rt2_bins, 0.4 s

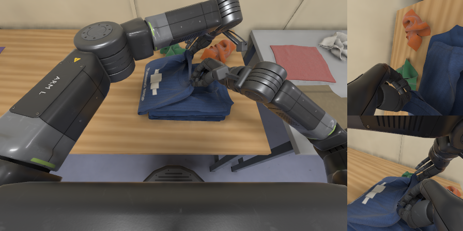R 412 -72 978, 11 51 -85, 97 12 20, 0, tips 16 42 123, 21 57 126, 4 54 124, -12 50 122, -27 52 109. L 569 -73 972, 3 55 -84, -90 38 21, 0, tips 17 -44 123, 21 -58 126, 4 -53 124, -13 -50 122, -28 -52 110. Base. Head 0 60. Camera 75 1 1373, 47 0 -89, 0 -100 0

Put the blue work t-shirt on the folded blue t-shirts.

0 128 126 128 129 128 128 254 128 128 128 128 128 128 128 128 128 128 128 128 128 128 128 128 126 128 129 128 128 255 128 128 128 128 128 128 128 128 128 128 128 128 128 128 128 126 61 128 128 128
